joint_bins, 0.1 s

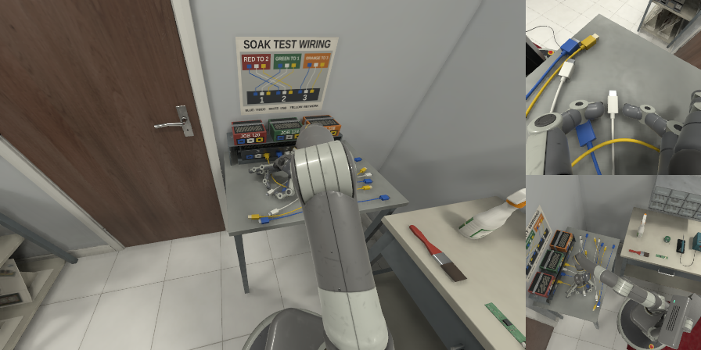R joints -38 38 -33 82 8 120 -102, 532 307 9, -49 42 -76, 55 83 10, 27, tips 0 -26 158, 30 124 157, 0 24 160, -30 125 157. Torso joints 501. Base. Head 17 41. Camera 36 206 559, 71 20 -67, 28 -96 1

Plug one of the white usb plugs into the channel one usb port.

128 128 128 128 128 128 128 30 128 128 128 128 128 128 128 128 128 128 128 128 128 128 128 128 128 128
